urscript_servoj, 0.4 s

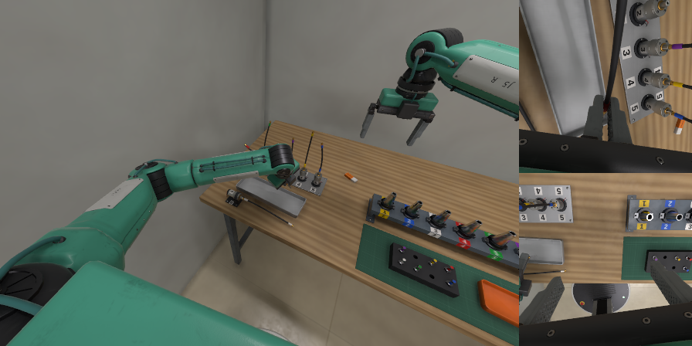R joints 105 29 -92 77 -79 98 -132, 681 -167 360, 0 0 -100, 0 -100 0, 110. L joints 62 30 -72 101 43 -84 124, 656 94 116, 45 -4 -89, 75 -52 40, 7. Torso joints 686. Camera 135 26 661, 68 23 -69, 32 -95 0
servoj([1.8304, 0.5082, -1.6113, 1.3448, -1.3706, 1.7040, -2.2964]) # right
rq_move(0) # right
servoj([1.0860, 0.5168, -1.2594, 1.7562, 0.7565, -1.4590, 2.1562]) # left
rq_move(239) # left
set_torso([0.686])

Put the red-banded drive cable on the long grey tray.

servoj([1.0326, 0.4824, -1.1540, 1.6586, 0.9674, -1.4590, 2.1953]) # left
rq_move(255) # left
